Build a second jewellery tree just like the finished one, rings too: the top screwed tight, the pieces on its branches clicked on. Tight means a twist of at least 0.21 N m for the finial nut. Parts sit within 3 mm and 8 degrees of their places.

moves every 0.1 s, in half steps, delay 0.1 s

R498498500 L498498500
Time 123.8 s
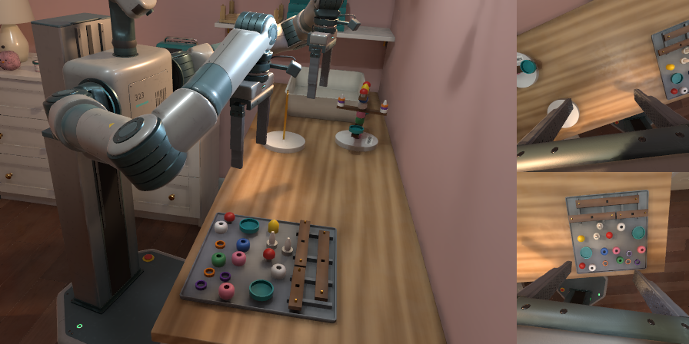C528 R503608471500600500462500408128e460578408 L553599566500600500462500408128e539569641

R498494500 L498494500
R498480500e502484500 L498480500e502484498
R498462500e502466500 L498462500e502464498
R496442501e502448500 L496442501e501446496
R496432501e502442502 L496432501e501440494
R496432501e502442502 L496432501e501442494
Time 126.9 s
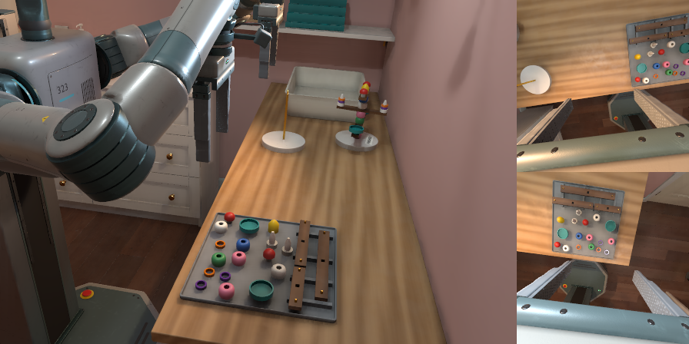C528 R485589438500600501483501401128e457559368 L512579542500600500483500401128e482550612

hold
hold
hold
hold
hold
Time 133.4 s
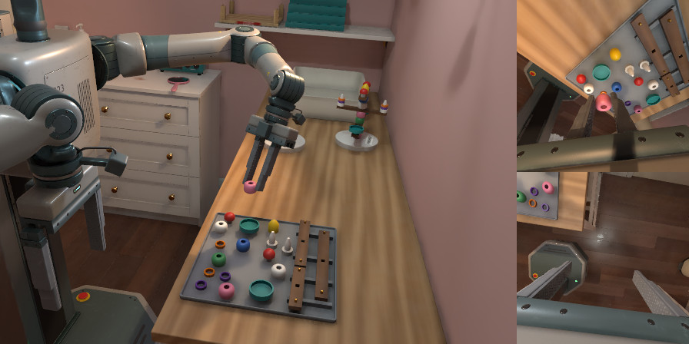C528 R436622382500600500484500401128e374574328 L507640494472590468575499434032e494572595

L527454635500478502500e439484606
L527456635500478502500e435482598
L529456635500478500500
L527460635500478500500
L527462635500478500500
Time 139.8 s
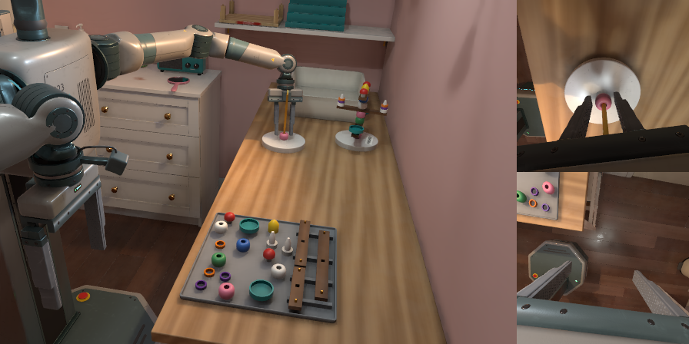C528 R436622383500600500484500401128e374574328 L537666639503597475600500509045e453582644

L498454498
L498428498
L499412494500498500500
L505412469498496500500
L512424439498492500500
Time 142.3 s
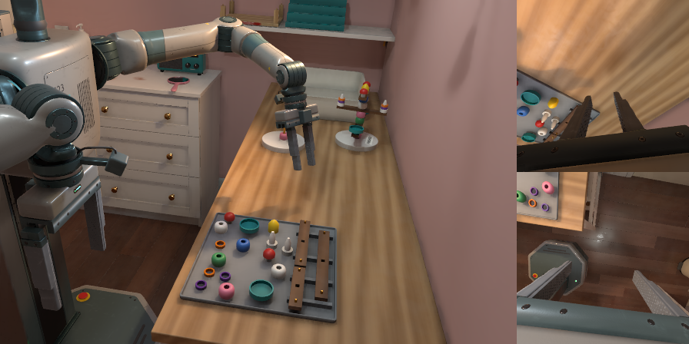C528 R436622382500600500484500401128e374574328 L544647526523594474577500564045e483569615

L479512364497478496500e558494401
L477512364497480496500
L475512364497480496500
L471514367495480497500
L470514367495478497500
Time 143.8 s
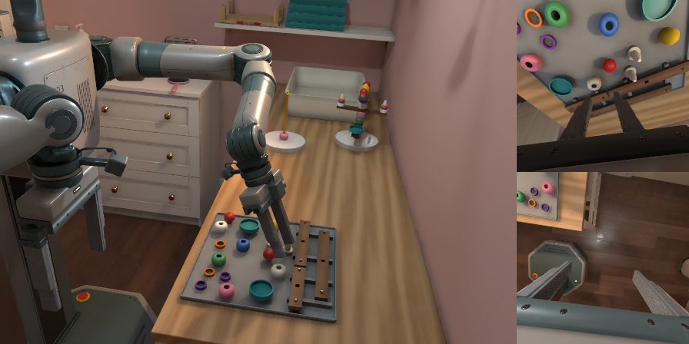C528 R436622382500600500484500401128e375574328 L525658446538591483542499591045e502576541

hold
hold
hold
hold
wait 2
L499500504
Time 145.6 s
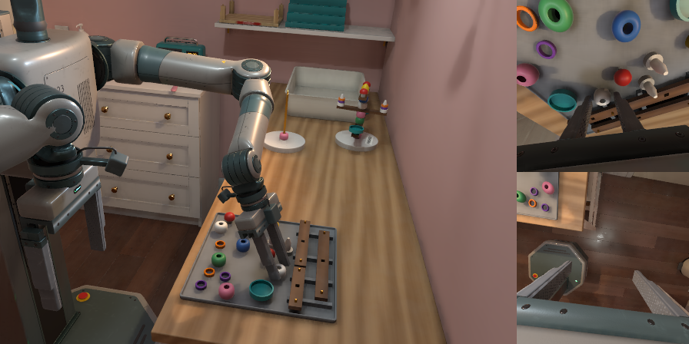C528 R436622382500600500484500401128e375574328 L524672445538591481545500589045e502585539

hold
L498498502500500500474
hold
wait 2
L498494502
L499478508500502500500e501484508
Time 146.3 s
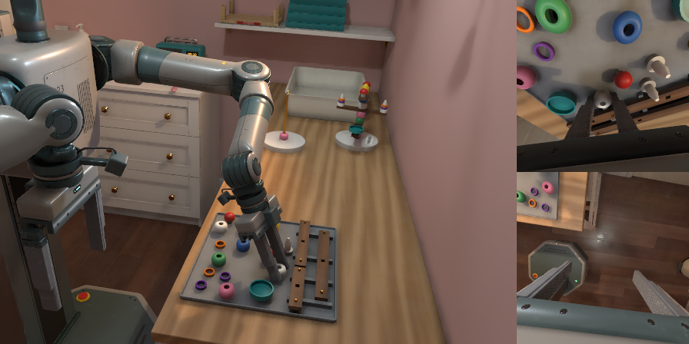C528 R436622382500600500484500401128e375574328 L524672445538591481545500589035e501586539

L499460520500504500500e504470524
L502438548500508500500e509450553
L505428576500512500500e508446586
Re500502500 L507426602500518500500e503442615
L507428614500520500500
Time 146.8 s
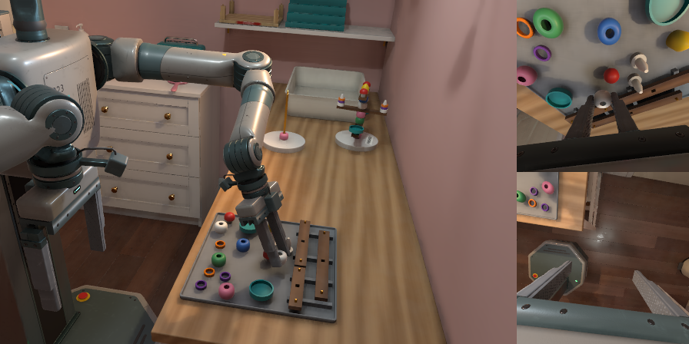C528 R436622382500600500484500401128e374574328 L525663453537591479549500587035e503576552

L506436623500520500500
L507440625500520502500
L507444627500522502500e471460641
L507448629500522502500e463464640
L507450629500522500500e454466638
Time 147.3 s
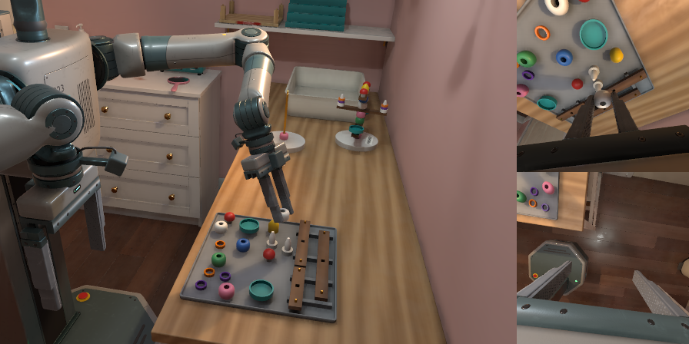C528 R436622382500600500484500401128e374574328 L527650479533590474562500578035e498567582

L506452631500522500500
L508454631500522500500
L508456631500522502500
L508458632502522502500e429488619
L508458632502522500500e427492608
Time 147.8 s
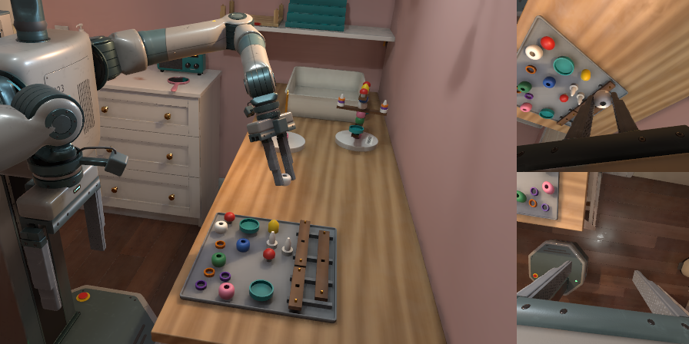C528 R436622382500600500484500401128e374574328 L529641503529590469573500568035e488564605

L506460633500522500500e422494602
L506462633500522500500
L508462632500522500500
L508462632500522500500
L508464632502522500500
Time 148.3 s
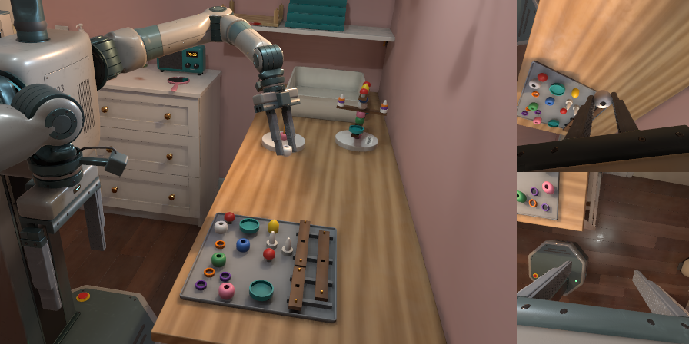C528 R436622383500600500484500401128e374574328 L531632534524590464584500554035e468564631

L506464633500522502500
L506466633502524502500e438510551
L506466633500524500500e444506542
L506468633502524500500
L506470635502522500500
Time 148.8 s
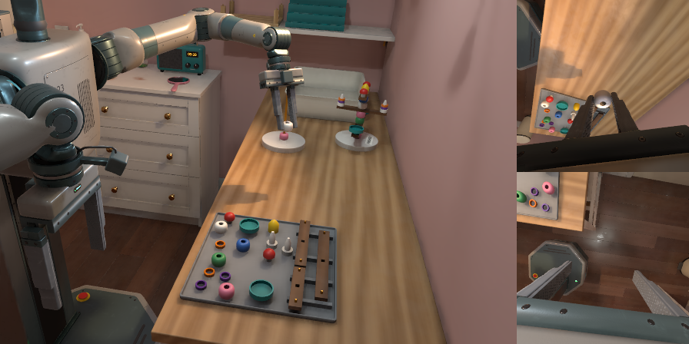C528 R436622383500600500484500401128e374574328 L533625562517590461592500539035e454567643

L506470635502522500500
L508470634500522500500
L506472635500522500500
L506474635502524500500
L506476635502524500500e496494501
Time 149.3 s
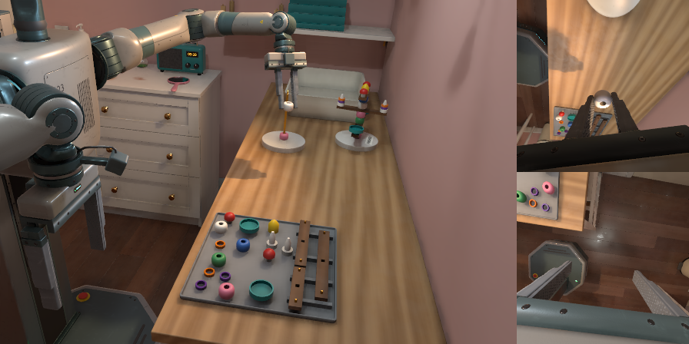C528 R436622383500600500484500401128e374574328 L534619590510590458597500524035e447569647

L506478635502524500500e509490494
L508480634502522500500e518488489
L508482634502522500500e529488481
L508488632502522500500
L507494625504522499500
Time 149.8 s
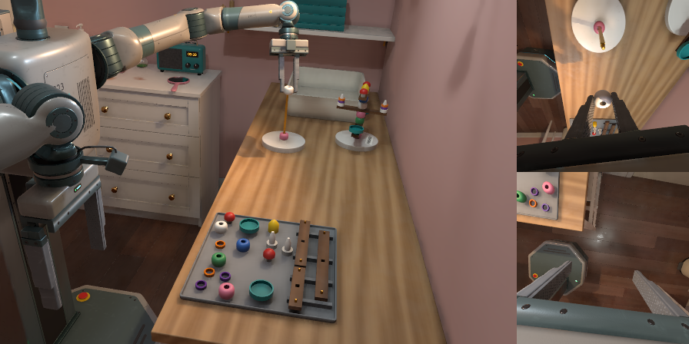C528 R436622383500600500484500401128e374574328 L536615619503590456600500507035e451567645

L504504599504516499500
L501512569504512501500
L500512538
hold
hold
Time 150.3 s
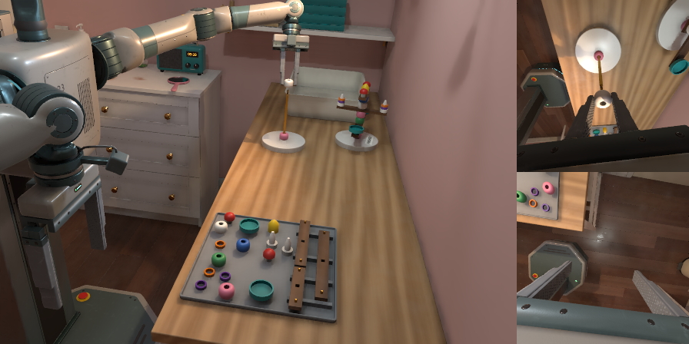C528 R436622383500600500484500401128e374574328 L537616636499590457600500497035e457566641

hold
hold
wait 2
L497498496
hold
hold
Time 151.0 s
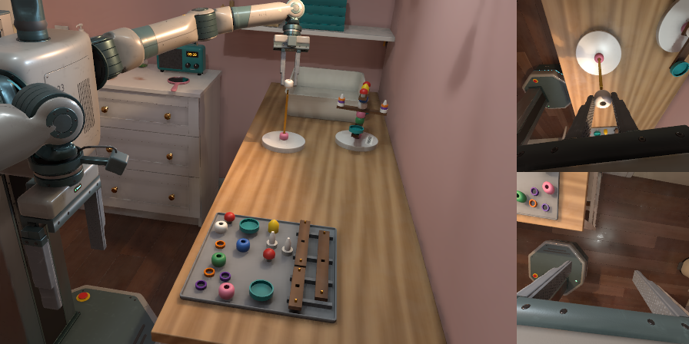C528 R436622383500600500484500401128e374574328 L537616636498591458600500497035e457566640

hold
L495506497500500498500
L495518495
L495530497
L496536499
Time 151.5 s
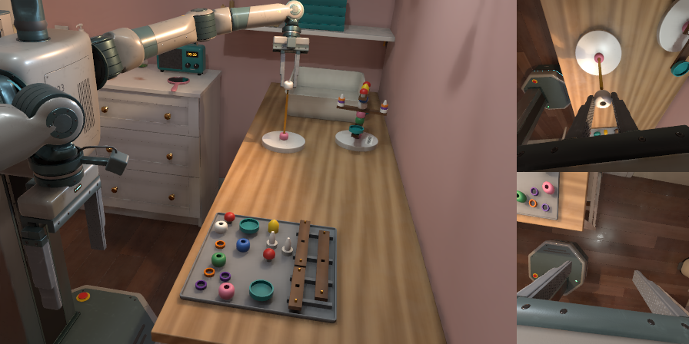C528 R436622383500600500484500401128e374574328 L537619636499591458600500497035e456568642

L498542498
L498552498
L498572498
L498596500
L498614498
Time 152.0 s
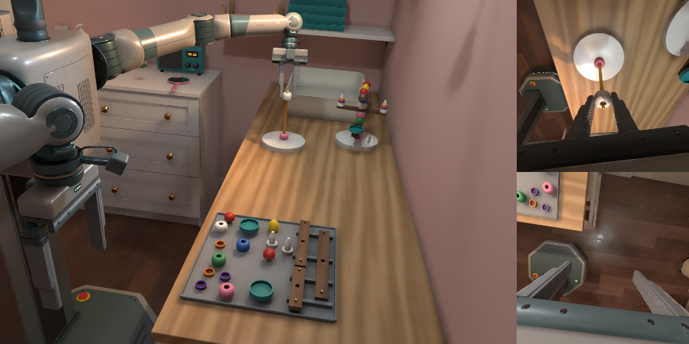C528 R436622383500600500484500401128e374574328 L537630636499591458600500497035e455571642

L498620500e505540495
L496618501e508536497
L496612501
L498592498
L498566498
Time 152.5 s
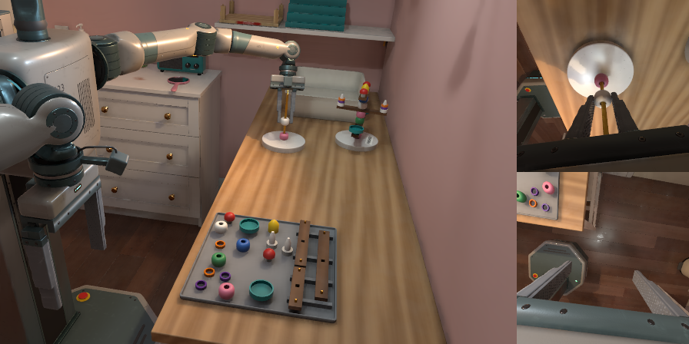C528 R436622383500600500484500401128e374574328 L537657636499590457600500497035e457581642

L498536498
hold
hold
L498498500
hold
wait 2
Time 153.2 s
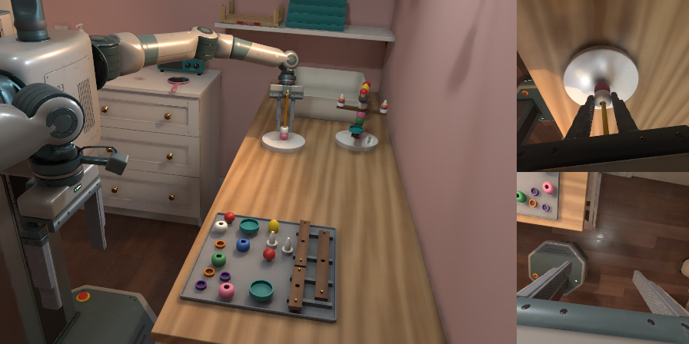C528 R436622383500600500484500401128e374574328 L537662636499590457600500497035e457583641

L498498498502500500515
L498498498502500500510
hold
L498496500500500500500
L498486500
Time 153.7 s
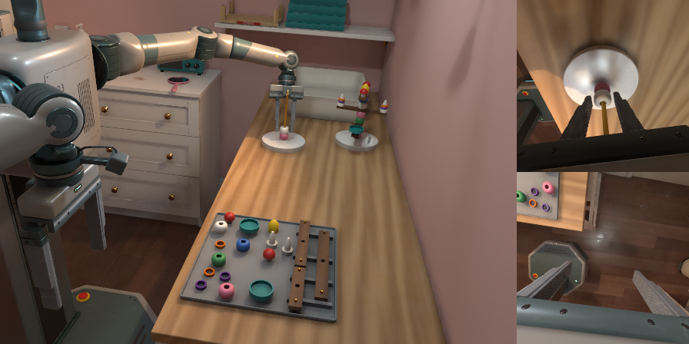C528 R436622383500600500484500401128e374574328 L537662636499591458600500497045e457583641

L498466500
L499438492
L499410482
L501398457502502500500
L504402428506502499500
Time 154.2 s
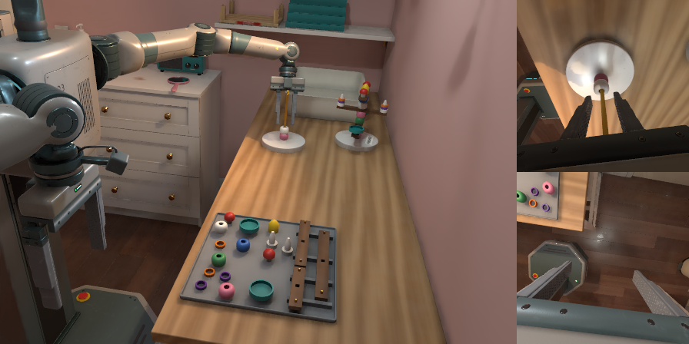C528 R436622383500600500484500401128e374574328 L537649633499591458600499497045e455578643

L505420400508502499495
L508440381508504501500
L509458371508504501500e514476487
L510470366508504501500e529476479
L508480365508502499500e534476476
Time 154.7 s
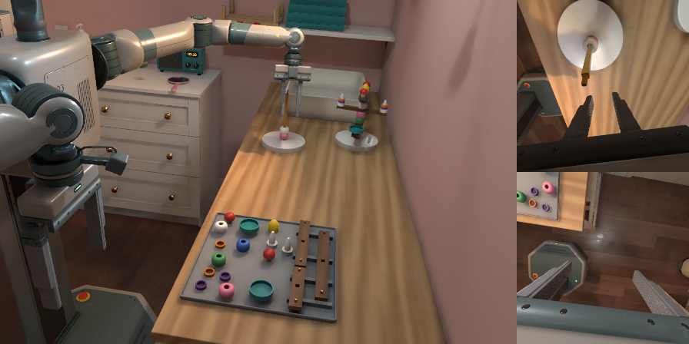C528 R436622383500600500484500401128e374574328 L539637610499593464600499495040e455572642

L508486365508502499500
L507490363508504499500
L507496363508504501500
L509498363508504501500
L509502363508502499500
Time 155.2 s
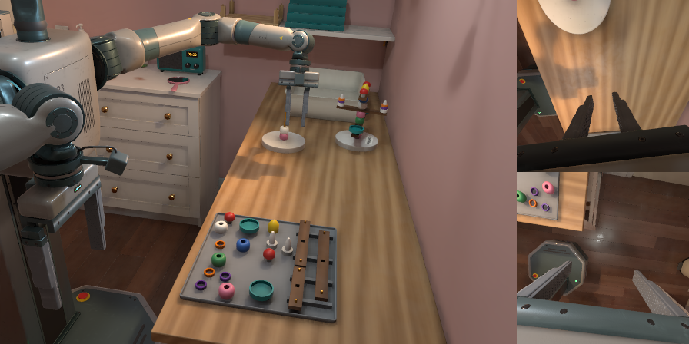C528 R436622383500600500484500401128e374574328 L541636581498596471600500492040e465569635

L510506365510502498500e564484436
L508508365510504498500e565484430
L508510365510504498500e568482422
L508512365508504499500e571488413
L510512365508502499500e568488407
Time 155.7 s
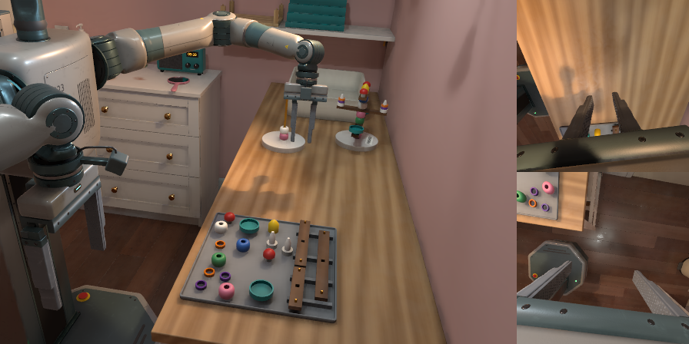C528 R436622382500600500484500401128e374574328 L544638552498598478600500490040e479566620

L510514366508502499500
L510516366508504499500
L510518366510504498500
L508520365510504498500
L508522367510502496500
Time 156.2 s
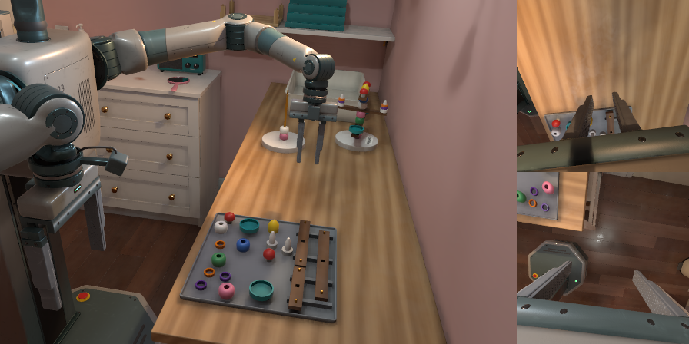C528 R436622382500600500484500401128e374574328 L546641524498599486599500488040e492564598

L508524367508502497500e547502370
L510524368508502497500
L510528368508504497500
L508530369510504496500
L509532371510504496500
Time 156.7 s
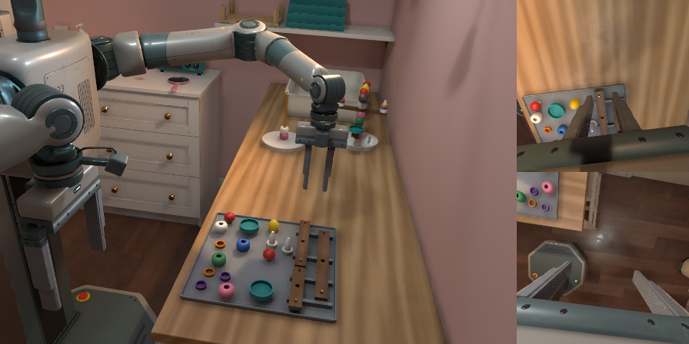C528 R436622382500600500484500401128e374574328 L549647495499600492599500485040e501566569

L509534371510502496500
L509538375508502497500
L508544379508502497500
L507544397506502497500
L503542424504502497500
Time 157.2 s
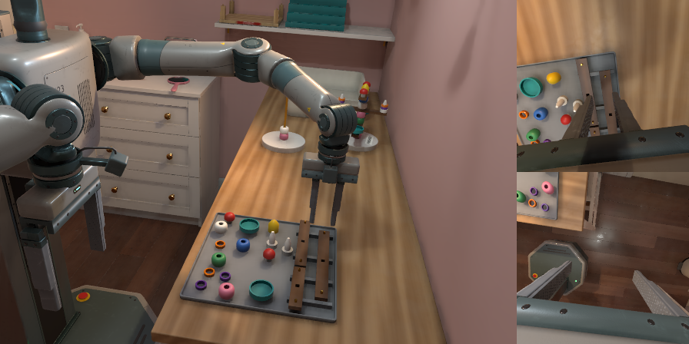C528 R436622382500600500484500401128e374574328 L551656469500600499599500484040e501573538

L503532457502502498500
L501518484
hold
hold
hold
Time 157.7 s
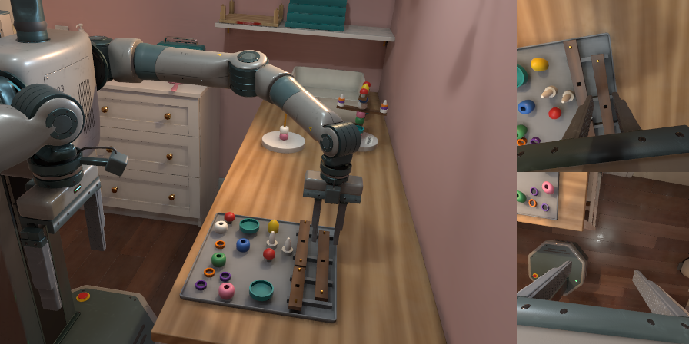C528 R436622382500600500484500401128e374574328 L551660463500600500599500483040e500577530

hold
hold
hold
L499498504
L499498506
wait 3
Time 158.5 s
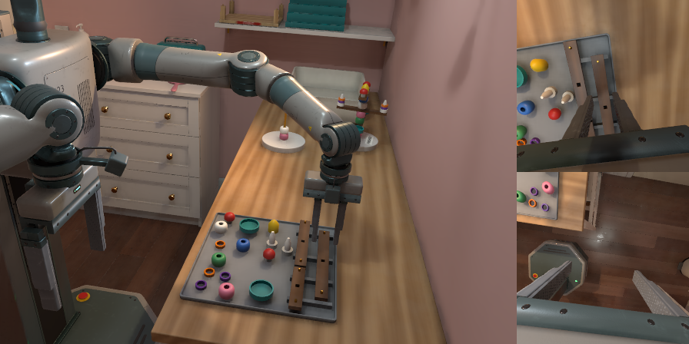C528 R436622382500600500484500401128e374574328 L551660463501600500599499483040e500577531

hold
L498520502
L498540502
L498558502500498502500
L498554502
L496538503
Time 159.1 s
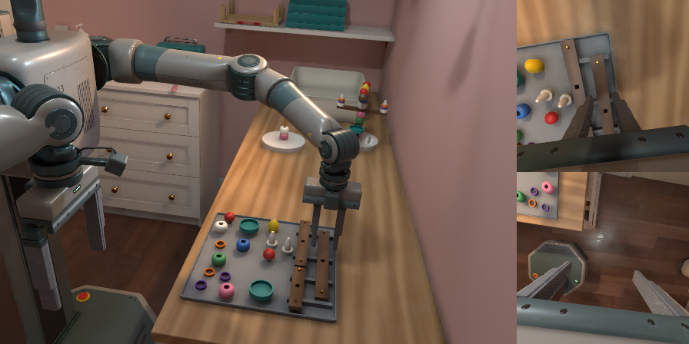C528 R436622382500600500484500401128e374574328 L552667464500600500599500483040e500582529

hold
hold
L498498502500500498472
hold
hold
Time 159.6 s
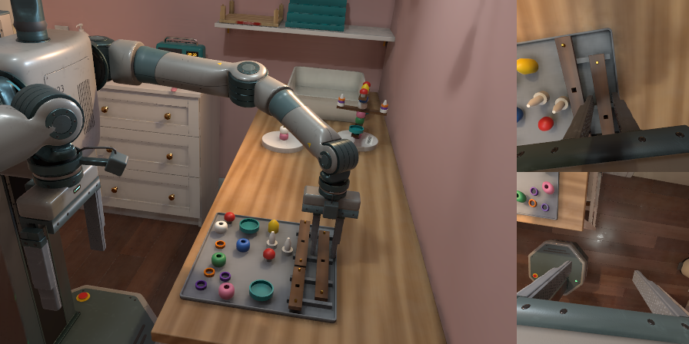C528 R436622382500600500484500401128e374574328 L551671464500600500599500484027e500584529

hold
L498494502
L497478507
L496454515
L496426537
L494406562e512432569
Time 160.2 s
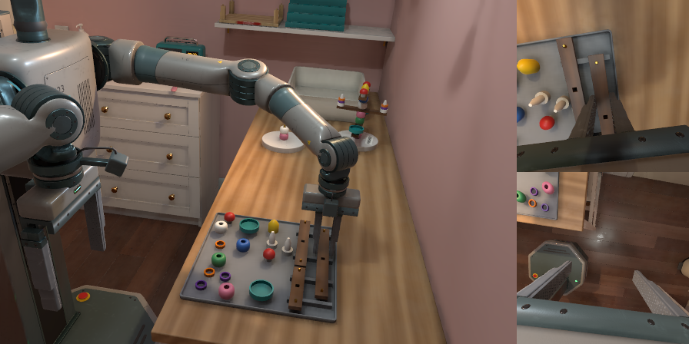C528 R436622382500600500484500401128e374574328 L551667465501600500599499484027e501579532

L491402589
L489406605500498502500
L488418620
L489426626
L489434630
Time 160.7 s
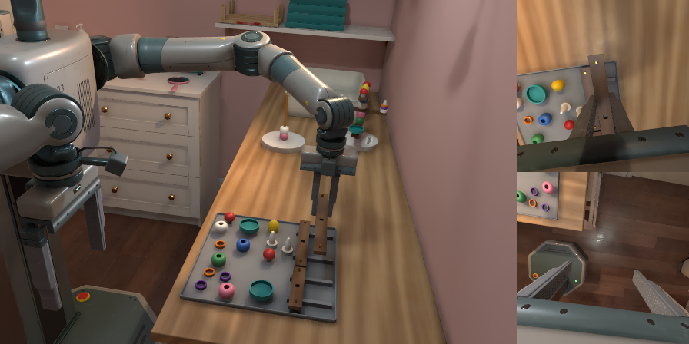C528 R436622382500600500484500401128e374574328 L550648484501600500599499484027e502565556

L488440632500498502500
L488446634
L488448636e472468612
L489452638e468472609
L487454638500498502500e463474606
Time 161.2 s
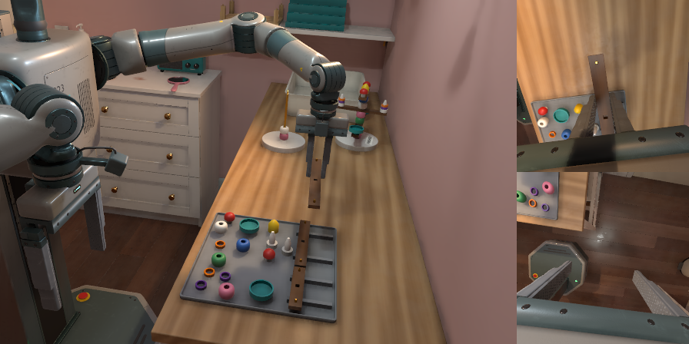C528 R436622382500600500484500401128e374574328 L548636511501600500599499485027e497557582

L487458638
L489460638
L489462640
L489464640500498500500
L487466640
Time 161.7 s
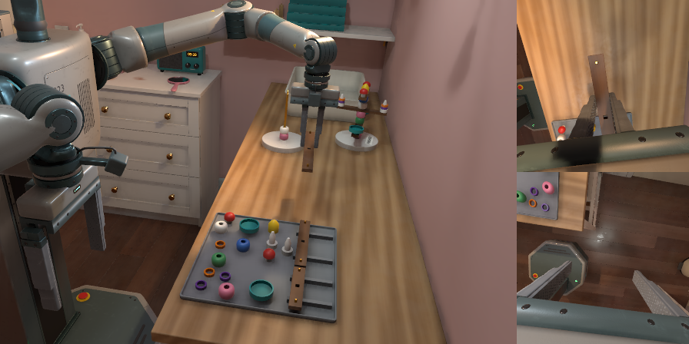C528 R436622382500600500484500401128e374574328 L546628540500600500599500486027e487555605

L487468640e445496584
L487470640502498502500e444496576
L487470640e445498570
L487474640e446504566
L489474640500498500500
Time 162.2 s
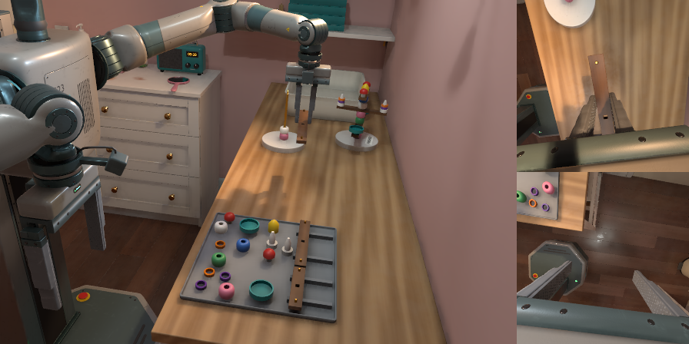C528 R436622382500600500484500401128e374574328 L544622569500600500599500487027e474554622

L489476640500498500500
L487476640
L487478640502498500500
L487480640502498500500
L487482642e459506535
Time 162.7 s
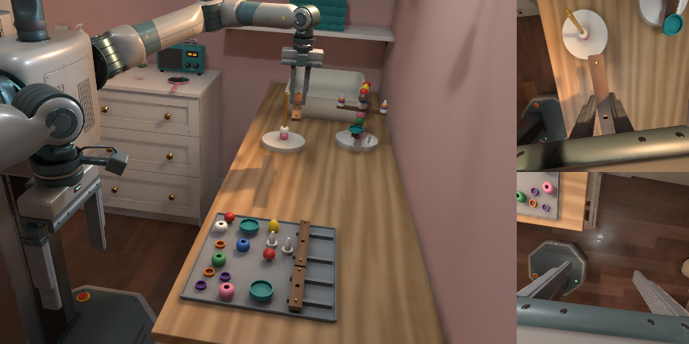C528 R436622383500600500484500401128e374574328 L542617599500600500599500488027e463557635

L487484642502498500500
L487488642
L487492640502496500500
L489496638
L488502632
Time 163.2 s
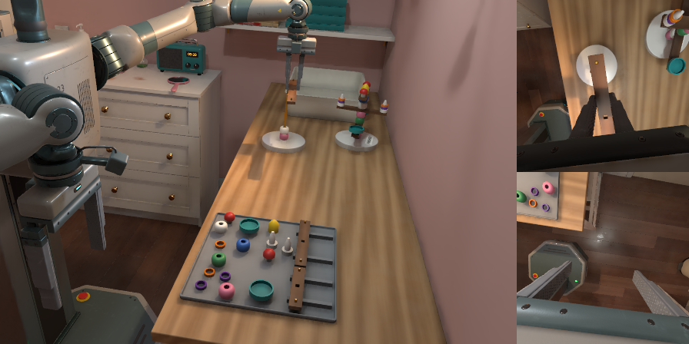C528 R436622383500600500484500401128e374574328 L539615629500600500600500490027e455559641

L491512605
L492518572
L496516537
hold
L498500502
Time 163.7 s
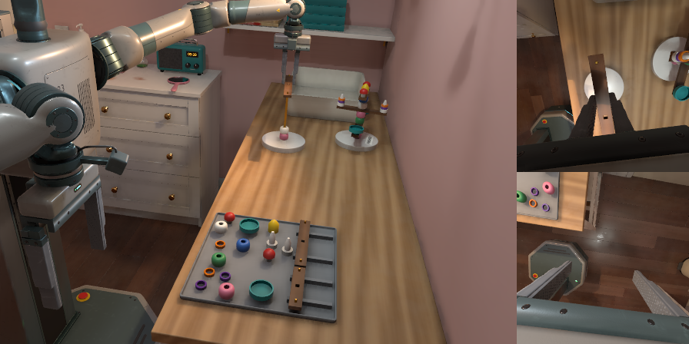C528 R436622383500600500484500401128e374574328 L538618647500600500600500491027e454562642

hold
hold
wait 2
L497496496
hold
L497496496
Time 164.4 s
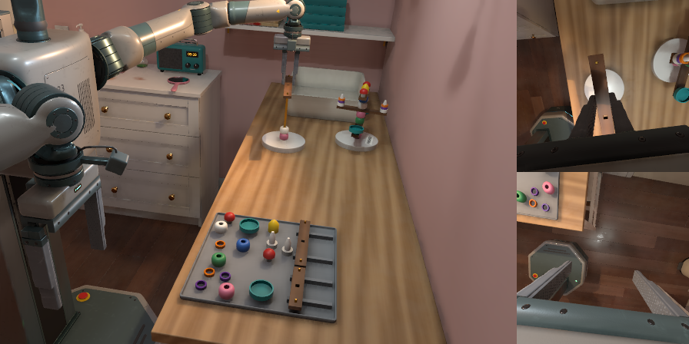C528 R436622383500600500484500401128e374574328 L538618647500600501600500491027e453562642

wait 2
L498506498498500500500
L498514498
L498520498e502502500
L498520498
L496520499
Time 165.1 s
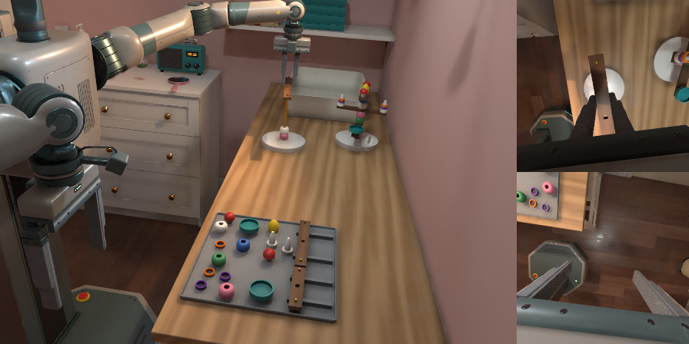C528 R436622383500600500484500401128e374574328 L538620647500600500600500491027e453562643

L496522499
L496524501
L498530500
L498548500
L498572498
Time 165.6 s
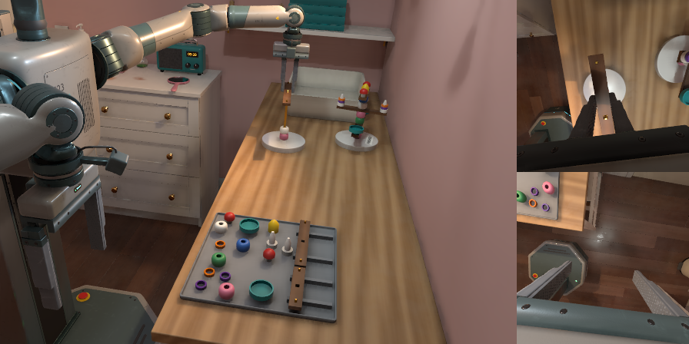C528 R436622383500600500484500401128e374574328 L538626647500600500600500491027e453564643

L498592498
L498604498
L498606498
L498602498e508528497
L498582498
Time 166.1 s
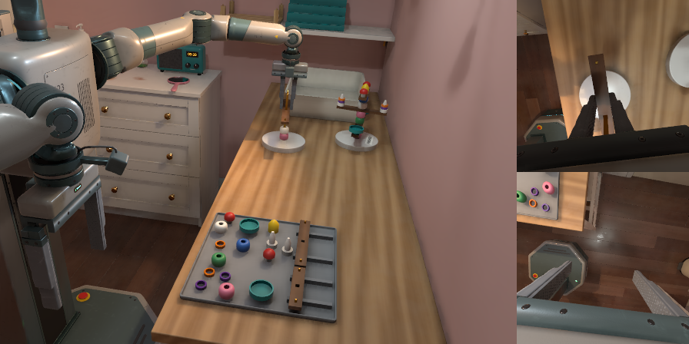C528 R436622383500600500484500401128e374574328 L538646647499600500600501491027e453572644

L498558498
L498530498
L498512498
hold
hold
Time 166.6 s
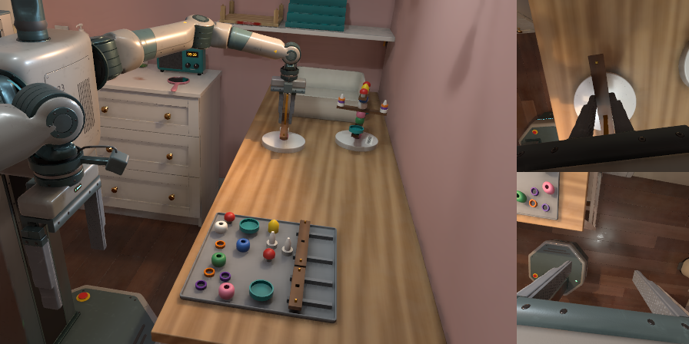C528 R436622383500600500484500401128e374574328 L538657647500600500600500491027e454574643

L498498498500498500514
L498498498500500500510
hold
hold
L498494502
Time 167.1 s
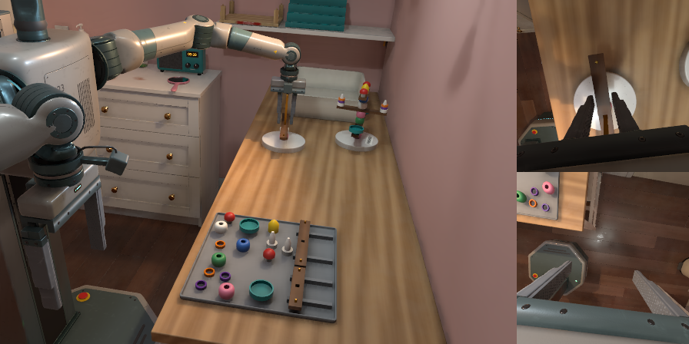C528 R436622383500600500484500401128e374574328 L538657647500600500600500491037e454574643

L498482514
L499462529
L494432546
L484408551498500500500
L469396532496500501500
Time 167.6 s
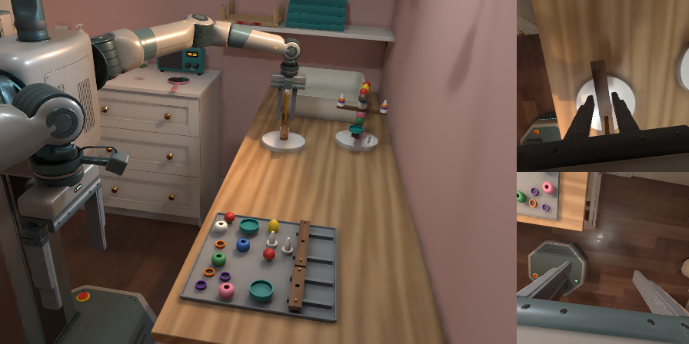C528 R436622383500600500484500401128e374574328 L538652651500600500600500491037e454573644

L451400498492498501509
L435418454492500501500
L427438417490500502500
L425458391490500502500
L426472377488500502500
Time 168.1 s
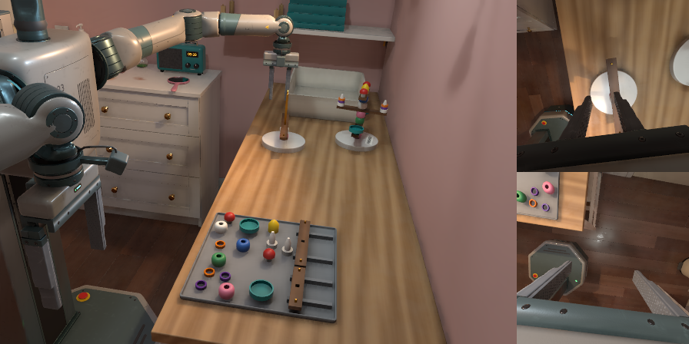C528 R436622383500600500484500401128e374574328 L527632646500600494600500491046e440570651

L431484370488500502500e458502517
L435492365488500502500e472504513
L440498362490500502500e483502507
L444502359490500504500
L446506361488500504500
